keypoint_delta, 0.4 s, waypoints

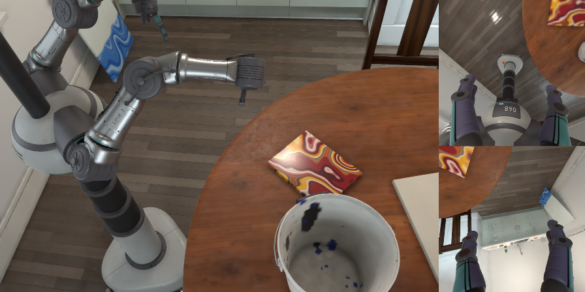R -3 727 713, -8 76 65, -98 -16 7, 83, tips 0 -50 96, 8 49 97, -8 49 97. L -223 638 827, 0 100 0, 59 0 -81, 83, tips 0 50 96, 8 -49 97, -8 -49 97. Camera 1180, -8 82 57, 100 9 0

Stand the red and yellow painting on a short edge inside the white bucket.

R527581559512349592509371572 L500500500
